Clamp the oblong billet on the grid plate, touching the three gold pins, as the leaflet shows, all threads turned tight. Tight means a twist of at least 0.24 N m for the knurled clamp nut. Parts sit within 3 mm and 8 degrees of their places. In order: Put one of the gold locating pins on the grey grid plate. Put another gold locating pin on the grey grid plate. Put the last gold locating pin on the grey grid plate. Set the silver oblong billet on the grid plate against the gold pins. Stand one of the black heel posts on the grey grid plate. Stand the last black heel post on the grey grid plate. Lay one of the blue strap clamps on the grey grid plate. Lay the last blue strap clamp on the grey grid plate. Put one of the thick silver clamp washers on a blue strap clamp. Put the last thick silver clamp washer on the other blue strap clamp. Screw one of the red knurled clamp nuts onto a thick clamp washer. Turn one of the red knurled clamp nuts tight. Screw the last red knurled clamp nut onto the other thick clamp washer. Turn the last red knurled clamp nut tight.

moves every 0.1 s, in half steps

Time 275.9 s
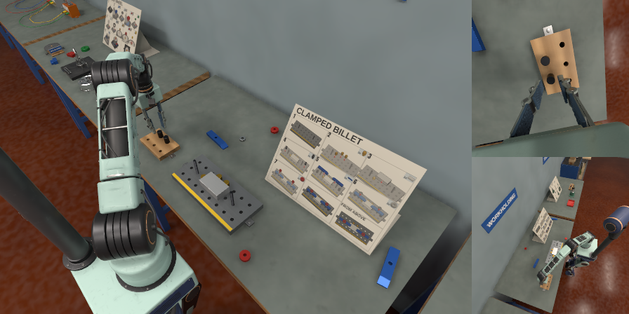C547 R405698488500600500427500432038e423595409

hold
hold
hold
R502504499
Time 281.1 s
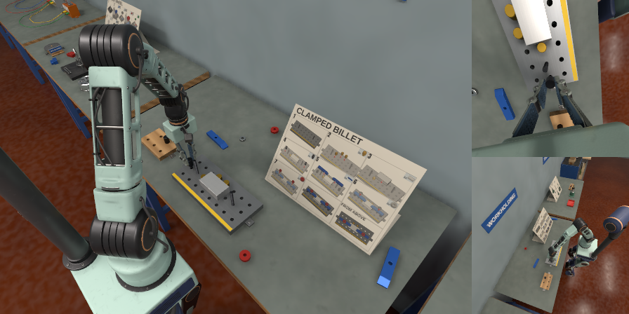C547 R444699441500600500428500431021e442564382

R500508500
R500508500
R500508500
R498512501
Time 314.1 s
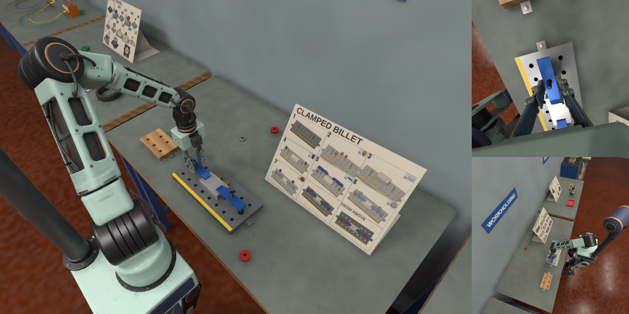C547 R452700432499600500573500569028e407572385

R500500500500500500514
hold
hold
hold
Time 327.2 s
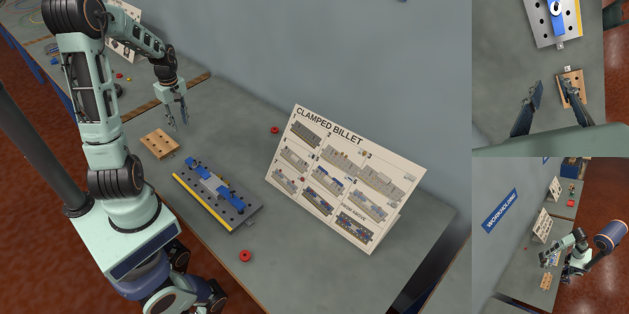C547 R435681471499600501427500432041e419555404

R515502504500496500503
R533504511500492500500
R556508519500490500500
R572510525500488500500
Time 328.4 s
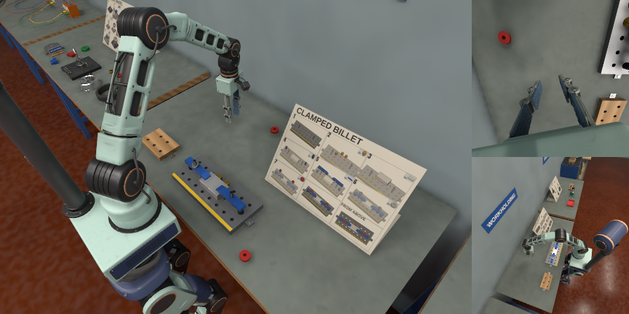C547 R488688489499600500451499413044e443573426

R604514536500486497500
R603514534502486499500
R605516530502484499500
R605516526503484498500
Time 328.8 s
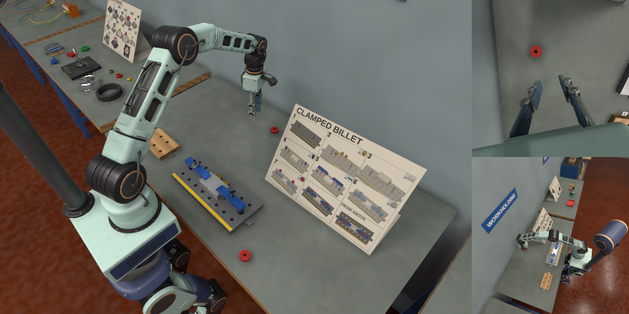C547 R507691495499600499460499409044e458587432

R608516514503484498500
R608516499502486499500
R605516482502486499500
R600516465502486499500
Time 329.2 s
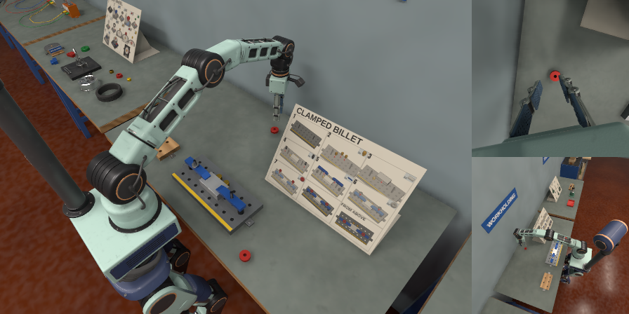C547 R533695494499600499472499404044e473605433

R594514445502484499500
R586516434502484499500
R579514424502484499500
R572514419502486499500e533502464
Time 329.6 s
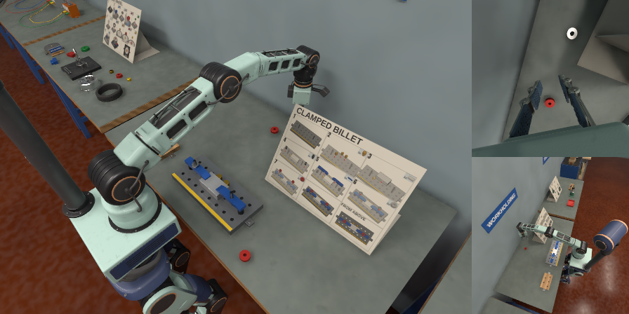C547 R552698480499600500484500401044e484612426

R569518414502486499500
R566522416499486498500
R556528428499486498500
R546532440500488500500
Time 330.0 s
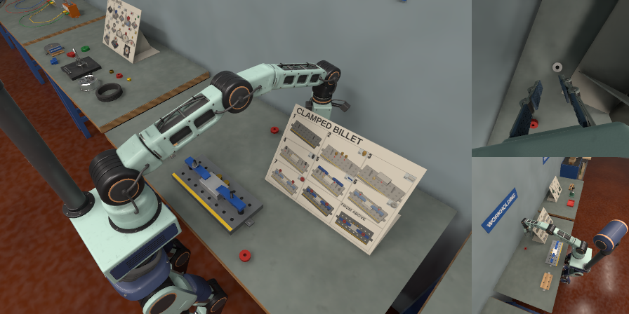C547 R565703463499600500494500400044e491614418

R529534462500492500500
R516534481499496498500
R507520493499498498500
hold
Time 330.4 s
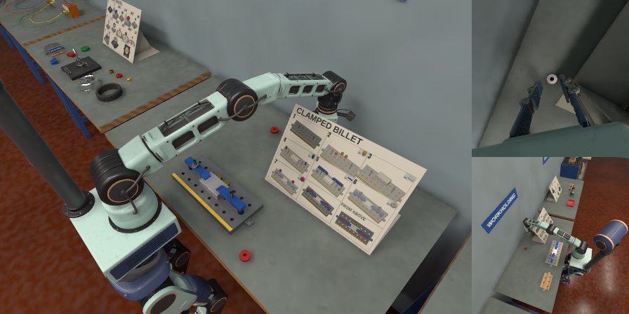C547 R568709458499600500497500400044e494619415

R500498500
hold
R500502500
R503504498
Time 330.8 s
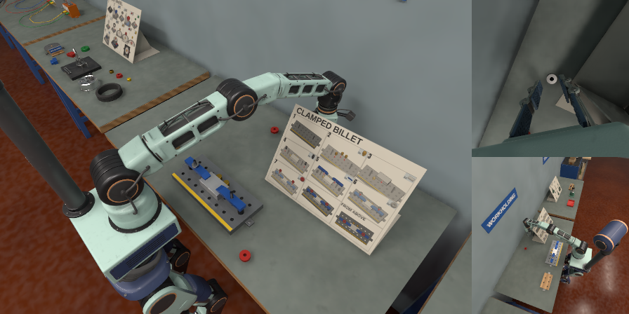C547 R568709458500600500497500400044e494619415

R504506495
R504508495
R502510496
R502512499
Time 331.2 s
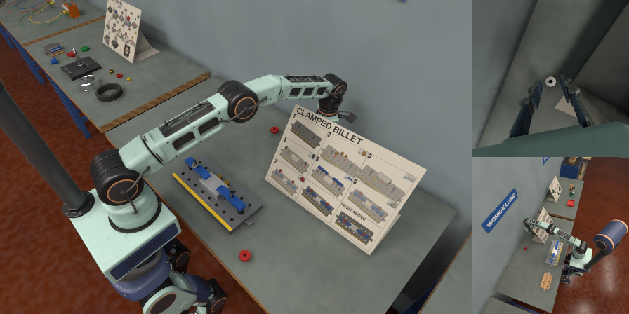C547 R569711457500600500497500400044e495620415

R500512500
R500510500
hold
R500502500
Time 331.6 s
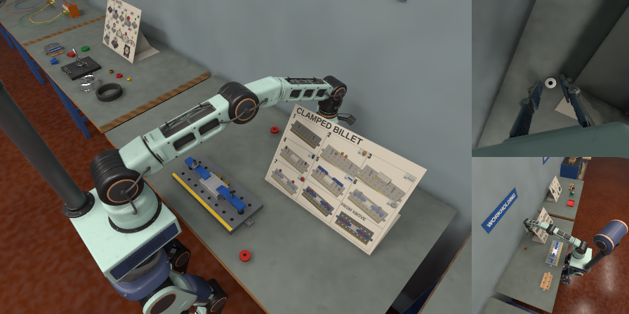C547 R569713457500600500497500400044e495621415

R500500500500500500460
R500500500500500500460
R500500500500500500460
R500500500500500500468
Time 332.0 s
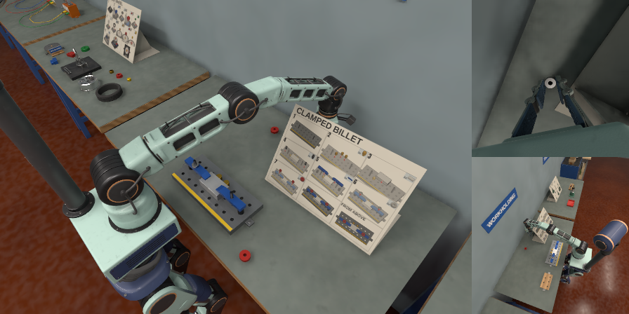C547 R569713457500600500497500400026e495621415

hold
hold
hold
hold
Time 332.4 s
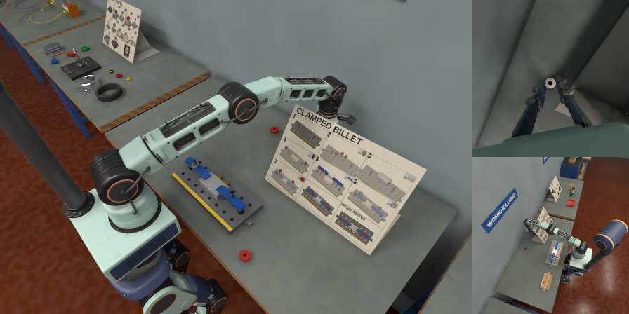C547 R569713457500600500497500400026e495621415

R500484500
R500464500
R498440501
R493424505
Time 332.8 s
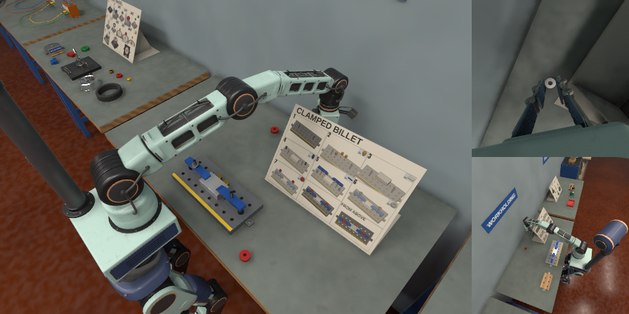C547 R569703458500600500497500400026e494617415

R484406512500502500500
R473400517500506500500
R455408530500512500500
R439424541498516501500
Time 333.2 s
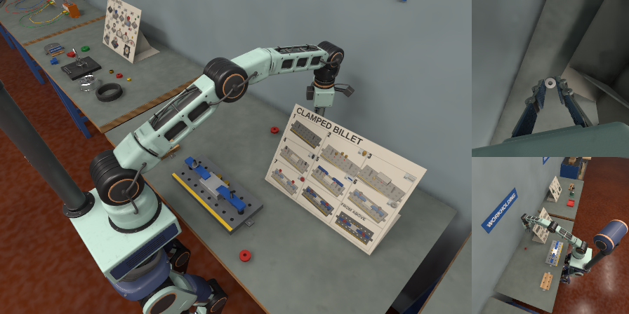C547 R561683463500600501491501400026e489603415

R424450552498516501500
R416470555500516503500e444450528
R410486557501516502500
R406496555500516500500
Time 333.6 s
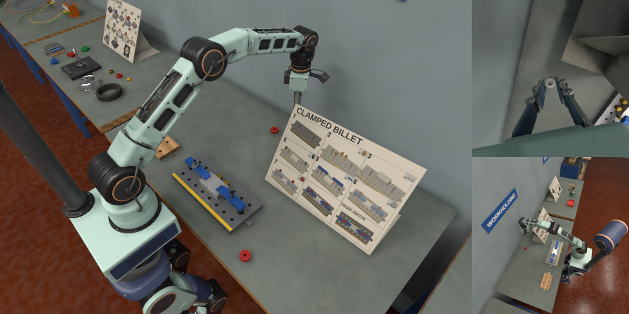C547 R542677475500600501478501402026e476591421

R400502539498516501500
R397502517498516501500
R403502481501516502500
R411502448501518502500
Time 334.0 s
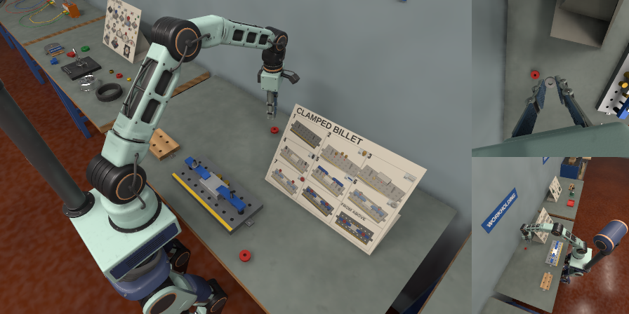C547 R521678475500600501466501406026e462578421

R430502422500518503500
R442502409498516501500
R452502402498516501500
R457500398498516501500e461456449
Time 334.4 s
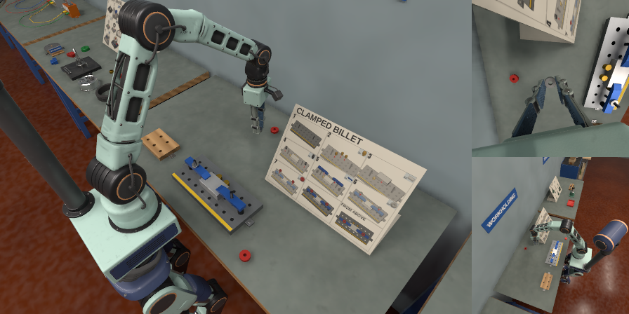C547 R508679455501600501454501411026e452564408

R460502396497516502500
R460502399497516502500
R458502397498516501500
R458502397498516501500
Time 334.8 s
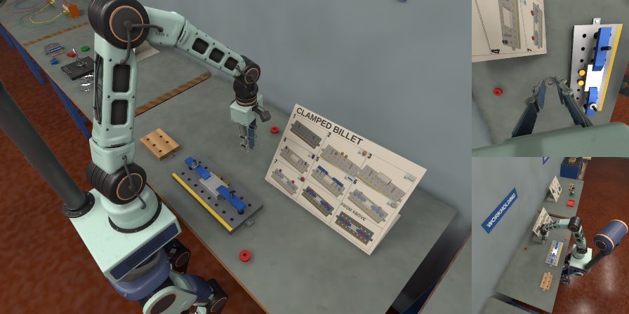C547 R499679433500600501444501417026e443556396

R458502397498516501500
R458502397498516501500
R460506399498516501500
R461510400498516501500
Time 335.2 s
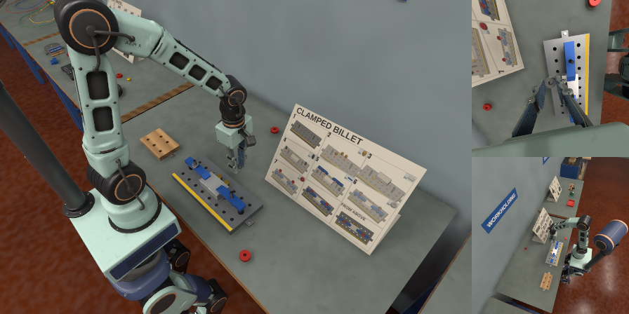C547 R491680414500600501435501424026e435550382

R466516411497516502500
R470524428498514501500
R481530452498508501500
R490530475498504501500
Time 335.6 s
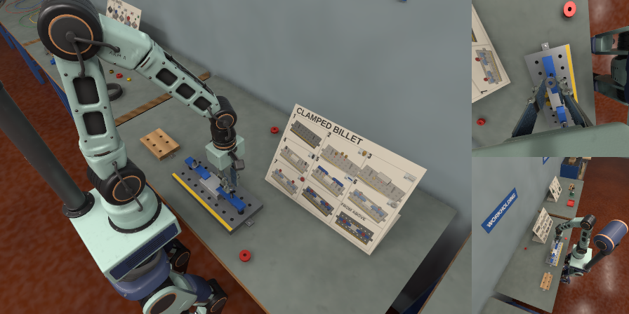C547 R485685398500600501428501430026e432549376

R496520491
hold
hold
hold
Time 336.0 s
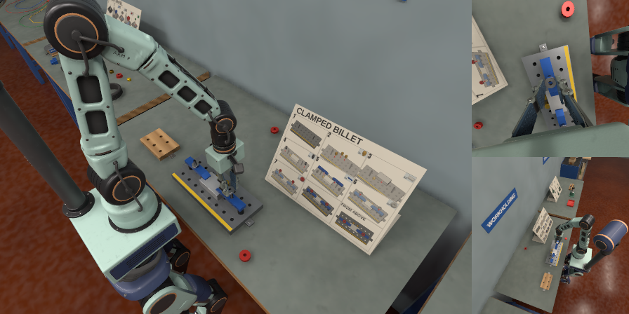C547 R485688396499600500428500431026e433549377

hold
R503502500499500498500
R504504502
R501506502
R501506502
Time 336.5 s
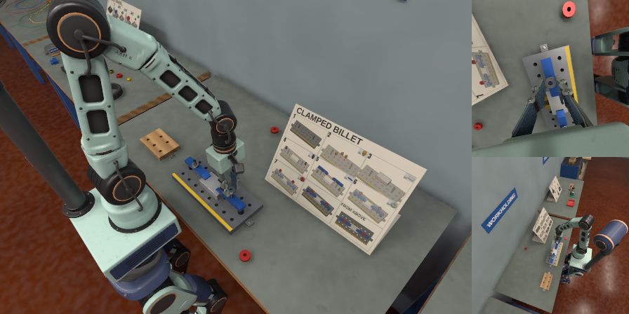C547 R485688397500600500428500431026e434550378

R500506500
R500506500
R500508500
R500510500
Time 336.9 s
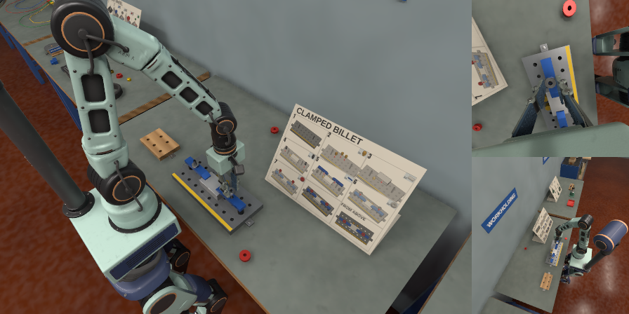C547 R485690397500600500428500431026e435550379

R500512500
R500512500
R500510500
R500510500
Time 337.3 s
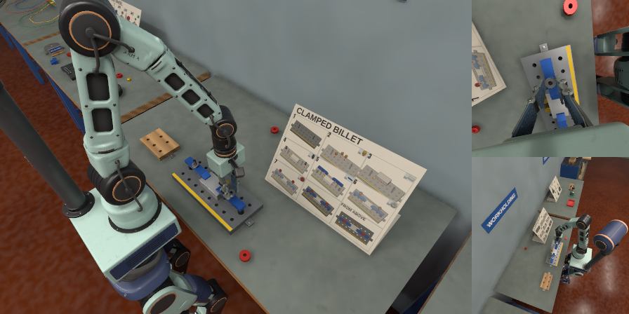C547 R485692397500600500428500431026e437551381

R500512500
R500512500
R500510500
R500510500
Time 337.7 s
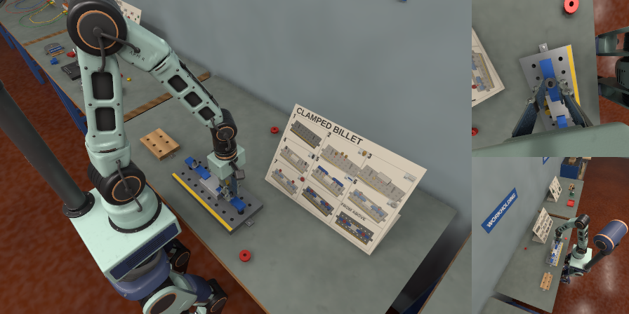C547 R485695397500600500428500431026e439551383

R500512500
R500510500
hold
R500500500
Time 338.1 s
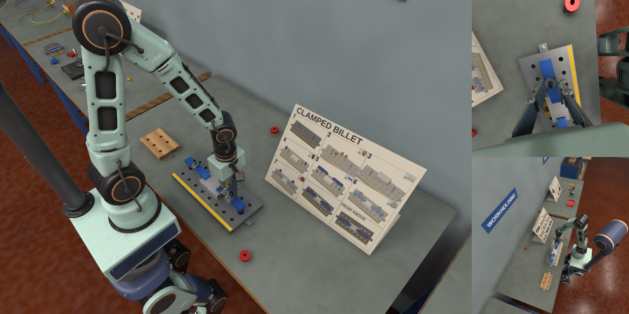C547 R485696397500600500428500431026e441552384

hold
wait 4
R500500500500500500515
hold
hold
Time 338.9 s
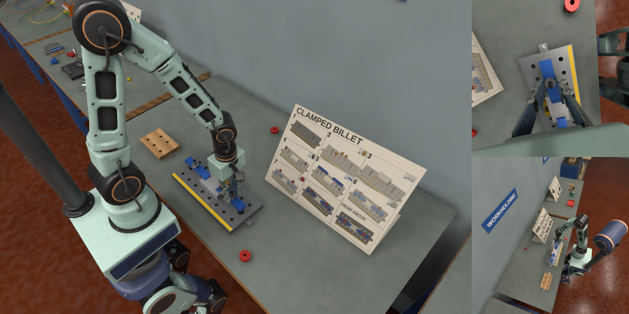C547 R485696397500600500428500431033e441552384

hold
hold
hold
R500474500
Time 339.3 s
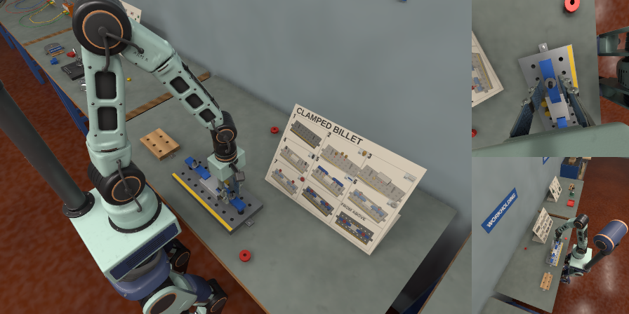C547 R485696397500600500428500431041e441552384

R500450497500500500509
R503438483500504500500
R509444464500510500500
R517474434500518500500
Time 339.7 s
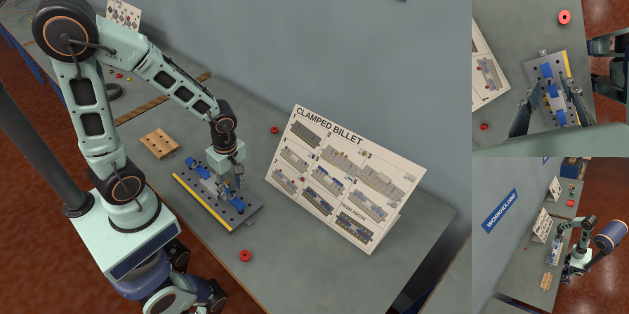C547 R487684391501600500424501435050e431549374

R521510409500522500500
R522534400498524501500
R521544402498524501500
R520550404498524501500
